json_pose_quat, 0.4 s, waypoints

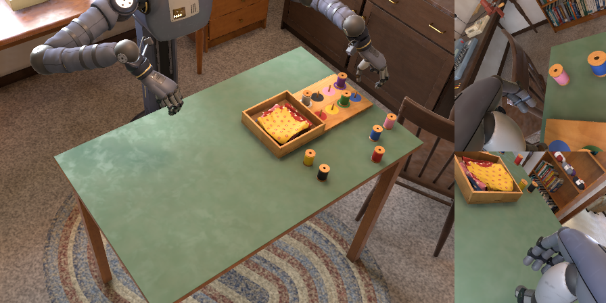R 472 -274 173, 8 5 -100, 81 57 9, 29, tips 15 25 124, 21 69 125, 4 69 125, -13 70 121, -27 72 110. L 699 415 124, 0 -1 -100, -83 -56 1, 52, tips 15 -13 124, 24 -80 126, 7 -80 125, -10 -40 66, -21 -39 60. Base. Camera 1520 -838 1310, -52 40 -75, 57 82 4
{"right": {"position": [0.472, -0.274, 0.173], "rotation": [0.022, 0.460, 0.887, 0.039], "gripper": 0.029, "thumb": [0.015, 0.025, 0.124], "index": [0.021, 0.069, 0.125], "middle": [0.004, 0.069, 0.125], "ring": [-0.013, 0.070, 0.121], "little": [-0.027, 0.072, 0.110]}, "left": {"position": [0.699, 0.415, 0.124], "rotation": [0.004, 0.883, -0.470, 0.001], "gripper": 0.052, "thumb": [0.015, -0.013, 0.124], "index": [0.024, -0.080, 0.126], "middle": [0.007, -0.080, 0.125], "ring": [-0.010, -0.040, 0.066], "little": [-0.021, -0.039, 0.060]}, "base": [0.000, 0.000, 0.000]}

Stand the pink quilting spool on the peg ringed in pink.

{"right": {"thumb": [0.015, 0.024, 0.124]}, "left": {"position": [0.704, 0.424, 0.124], "rotation": [0.000, 0.885, -0.465, 0.001], "index": [0.024, -0.081, 0.126]}}
